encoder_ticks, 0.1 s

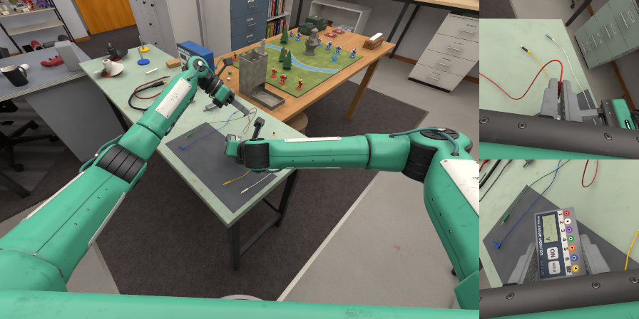R joints 77 23 -100 104 -159 58 105, 652 38 65, 72 33 -61, 15 -93 -33, 55. L joints 64 10 -39 55 -91 87 -37, 745 4 154, -11 -78 -62, -90 -18 39, 5. Torso joints 604. Camera 135 3 590, 66 2 -75, 4 -100 0
2923,2309,910,3227,240,2710,3240,55,2771,2161,1604,2671,1015,3039,1623,5,604

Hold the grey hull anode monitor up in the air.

2907,2380,925,3245,208,2532,3205,45,2763,2150,1619,2651,1049,3055,1554,0,604
